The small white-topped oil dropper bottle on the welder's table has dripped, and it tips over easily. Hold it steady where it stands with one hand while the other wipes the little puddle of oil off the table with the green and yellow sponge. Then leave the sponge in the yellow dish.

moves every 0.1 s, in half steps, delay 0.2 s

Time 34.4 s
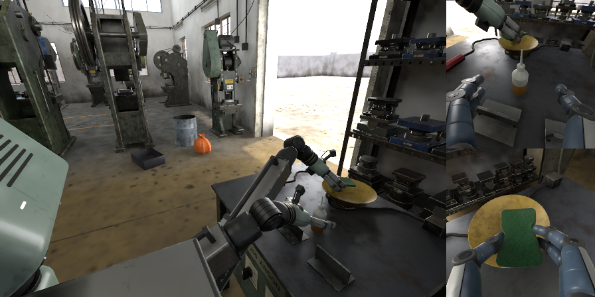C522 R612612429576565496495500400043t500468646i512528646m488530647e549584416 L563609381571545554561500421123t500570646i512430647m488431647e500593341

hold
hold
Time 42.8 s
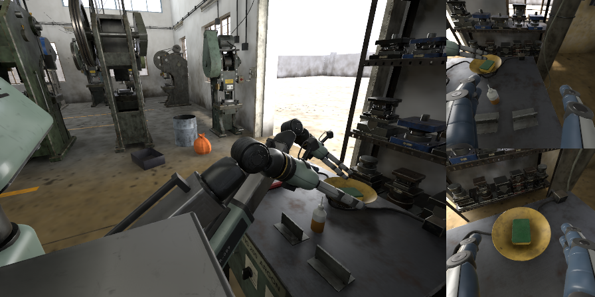C522 R606594433577564505506500400126t500425645i512574647m488574647e544567414 L563570358585546524527500404126t500575646i512426647m488425647e491556336

hold
hold
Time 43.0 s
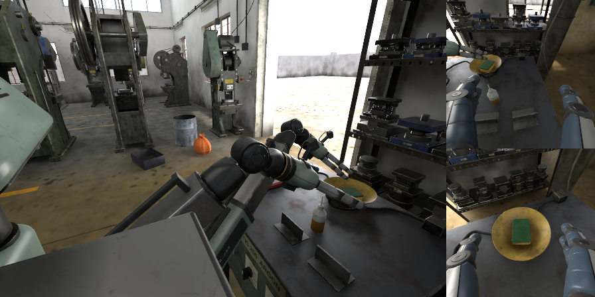C522 R606594433577564505506500400126t500425645i512574647m488574647e544567414 L563570358585546524527500404126t500575646i512426647m488425647e491556336

hold
hold
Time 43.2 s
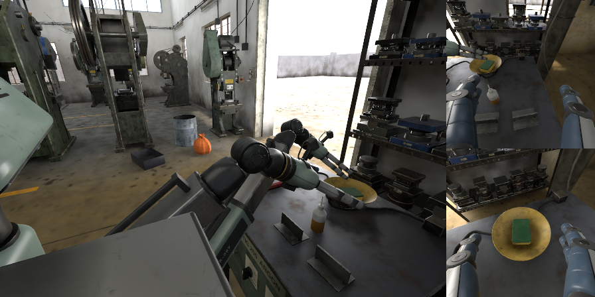C522 R606594433577564505506500400126t500425645i512574647m488574647e544567414 L563570358585546524527500404126t500575646i512426647m488425647e491556336

hold
hold
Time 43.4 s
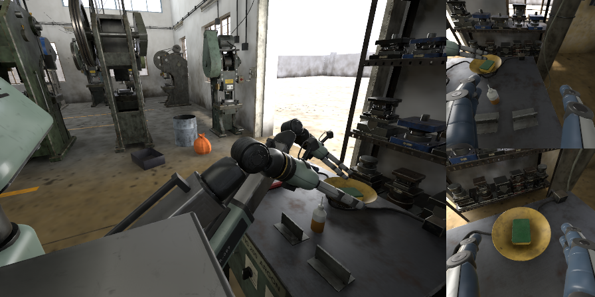C522 R606594433577564505506500400126t500425645i512574647m488574647e544567414 L563570358585546524527500404126t500575646i512426647m488425647e491556336

hold
hold
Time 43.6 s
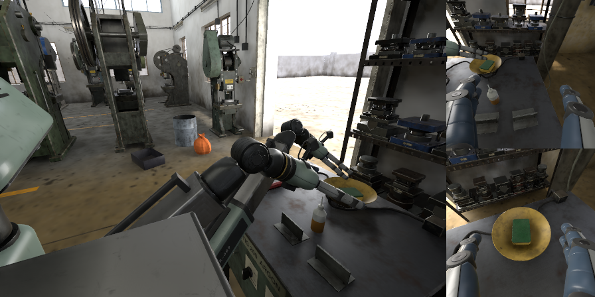C522 R606594433577564505506500400126t500425645i512574647m488574647e544567414 L563570358585546524527500404126t500575646i512426647m488425647e491556336

done
